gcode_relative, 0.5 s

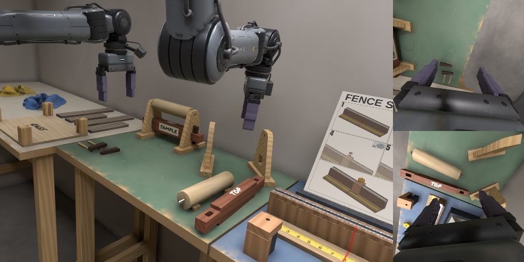R 494 -102 224, 1 6 -100, 80 60 4, 94. L 302 249 239, 3 -3 -100, -99 -12 -3, 94. Base. Camera -199 -524 418, 72 63 -29, 68 -73 10

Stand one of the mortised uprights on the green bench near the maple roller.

T1 G91 G1 X9.2 Y3.8 Z5.7 A-1.9 B-8.6 C15.9 S54.0
T2 G91 G1 X14.5 Y-12.8 Z2.7 A2.4 B-3.5 C-14.4 S54.0
